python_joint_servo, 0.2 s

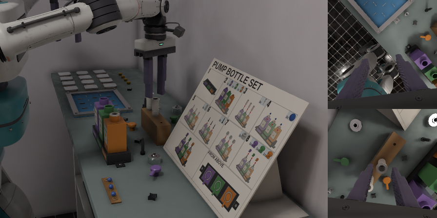R joints 107 -12 -106 50 -65 87 -66, 507 90 143, 0 0 -100, -82 -57 0, 40. L joints 133 63 -86 130 -46 108 -40, 250 240 289, 0 0 -100, 91 -42 0, 59. Torso joints 328. Base. Camera 307 -1092 509, 18 93 -33, 98 -18 2
right.servo_j([1.860, -0.210, -1.842, 0.878, -1.142, 1.510, -1.147])
right.gripper.move(0.040)
left.servo_j([2.328, 1.098, -1.496, 2.271, -0.796, 1.884, -0.695])
left.gripper.move(0.059)
torso.move(0.328)
base.move(0.000, 0.000, 0.000)

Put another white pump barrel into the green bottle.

right.servo_j([1.839, -0.211, -1.852, 0.880, -1.155, 1.490, -1.145])
